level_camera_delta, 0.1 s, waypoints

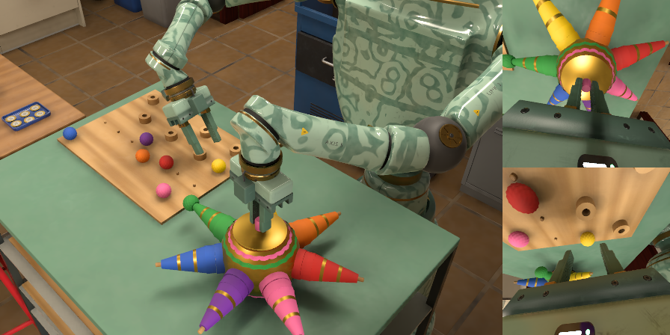R -114 762 968, 39 85 -35, 62 4 78, 50. L 6 687 650, -1 100 0, 63 0 -78, 16. Base. Camera 1700, -1 65 76, 100 2 0

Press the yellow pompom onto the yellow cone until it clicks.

R504512498503502497500 L500504500501500500484 B500500500
